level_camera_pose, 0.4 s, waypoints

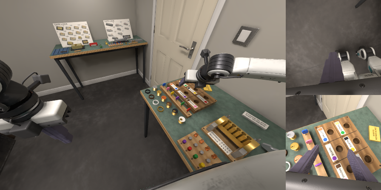R 267 354 436, 9 79 61, 99 0 -15, 80. L -263 344 128, 0 100 0, 97 0 23, 0. Base. Head -15 45. Camera 1341, 0 71 71, 100 0 0
R567588359509579561599500485080 L434586282500600500597500523000 B500500500 E500500

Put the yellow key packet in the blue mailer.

R602590381510579561599500484080
